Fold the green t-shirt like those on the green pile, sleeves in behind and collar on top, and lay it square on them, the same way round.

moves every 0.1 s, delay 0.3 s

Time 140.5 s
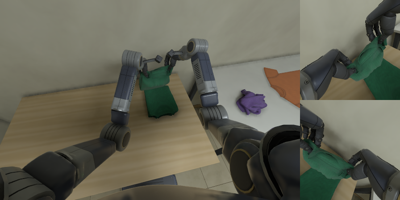C556 R527620391484599499465495593004t512539623i522558626m505559627r487550623l472550610e562607300 L493621379515599506500506400004t521464624i521444627m504446625r488453619l472451610e465610284

R500499502500502500500 L500499504501501500500
R500499500 L500500501
hold
hold
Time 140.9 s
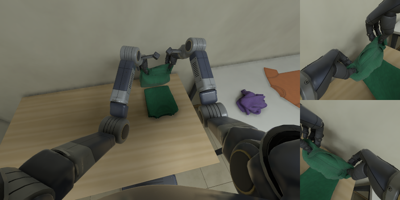C556 R528621395484599501471495596004t512539623i522558626m505559628r487550623l472550610e561606302 L493622386515599504493505400003t521463625i521443627m504447625r488453619l472451610e465606289

hold
hold
hold
L498499498
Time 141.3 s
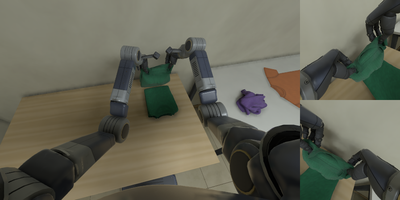C556 R528621395484599500472495596004t512539623i522558626m505559628r487550623l472550610e561605302 L493622386515599505492506400003t521463625i521443627m504447625r488453619l472451610e465605289

hold
hold
hold
hold
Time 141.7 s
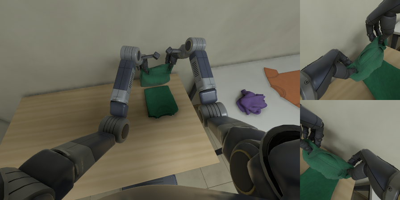C556 R528621395484599500472495596004t512539623i522558626m505559628r487550623l472550610e561605302 L493622386515599505492506400003t521463625i521443627m504447625r488453619l472451610e465605289

L499499499500501500500
hold
hold
hold
hold
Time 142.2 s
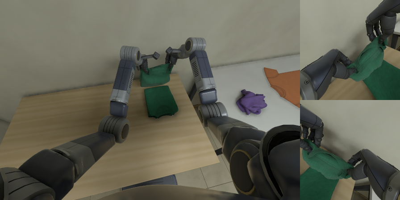C556 R528621395484599500472495596004t512539623i522558626m505559628r487550623l472550610e561605302 L493622386515599505492506401003t521463625i521443627m504447625r488453619l472451610e465605289

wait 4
R499501499 L499501500
R499503500500501500500 L499503501
R499506502 L499505503500501500500
R499508504 L499508504
R499509504 L499510504
R500510504 L499511504
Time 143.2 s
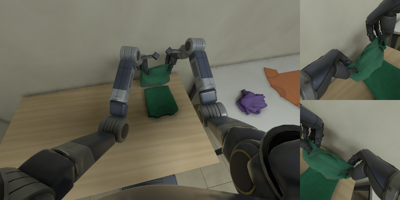C556 R528622396484599500472495596004t512539623i522558626m505559628r487550623l472550610e561605302 L493622387515599505492506401003t521463625i521443627m504447625r488453619l472451610e464605289

R500510503 L500510502
R499509501 L500509500
R499508497 L500507498
R500506494 L500507495
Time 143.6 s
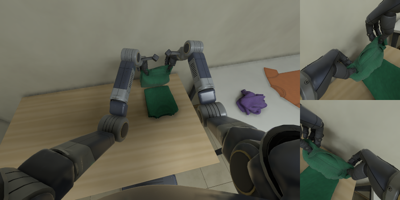C556 R528627398484599500473495596004t512539623i522558626m505559628r487550623l472550610e560605302 L493628390515599504491506401003t521463625i521443627m504447625r488453619l472451610e464605289

R501505491 L501506491
R502505489 L501505488
R502505487 L502505486
R502505486 L502507486
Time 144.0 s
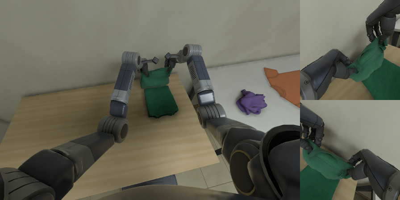C556 R528631397484599501473495596004t512539623i522558626m505559628r487550623l472550610e560608300 L493631389515599504491506401003t521463625i521443627m504447625r488453619l472451610e464607287

R503506485 L502507486
R503507485 L502506485
R502507484 L502506483
R503507482 L503507482
